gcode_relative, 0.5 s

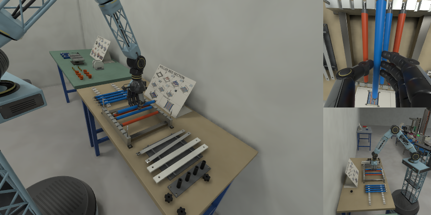R 591 -303 977, -3 -8 -100, 36 93 -9, 15, tips 0 -20 175, 30 19 178, 0 18 178, -30 18 178. Base. Camera -107 -816 1519, 76 37 -53, 49 -87 10

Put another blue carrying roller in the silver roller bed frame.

G91 G1 X-3.4 Y-9.0 Z-27.5 A0.1 B0.1 C-0.1 S0.9
